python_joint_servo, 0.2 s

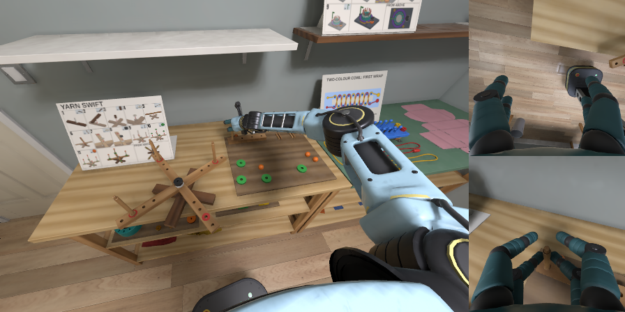R joints 91 33 -119 62 -129 15 -29, 760 -233 127, 82 17 -54, 20 -98 0, 26, tips 19 -21 131, 19 21 131, -19 11 132, -19 -11 132. L joints 111 80 -92 83 -89 109 -87, 430 517 282, 0 0 -100, 0 -100 0, 112, tips 19 66 131, 19 -66 131, -19 -66 131, -19 66 131. Torso joints 691. Base. Head -19 46. Camera 130 -25 592, 65 -23 -73, -33 -94 0
right.servo_j([1.583, 0.583, -2.075, 1.088, -2.257, 0.258, -0.508])
right.gripper.move(0.026)
right.move_thumb(0.019, -0.021, 0.131)
right.move_index(0.019, 0.021, 0.131)
right.move_middle(-0.019, 0.011, 0.132)
right.move_ring(-0.019, -0.011, 0.132)
left.servo_j([1.942, 1.404, -1.612, 1.449, -1.548, 1.900, -1.523])
left.gripper.move(0.112)
left.move_thumb(0.019, 0.066, 0.131)
left.move_index(0.019, -0.066, 0.131)
left.move_middle(-0.019, -0.066, 0.131)
left.move_ring(-0.019, 0.066, 0.131)
torso.move(0.691)
base.move(0.000, 0.000, 0.000)
head.move(-0.338, 0.811)

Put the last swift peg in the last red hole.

right.servo_j([1.646, 0.598, -2.107, 1.127, -2.183, 0.273, -0.551])
right.move_middle(-0.019, -0.003, 0.126)
right.move_ring(-0.019, 0.002, 0.126)
left.servo_j([1.943, 1.405, -1.612, 1.450, -1.548, 1.901, -1.523])
head.move(-0.339, 0.811)
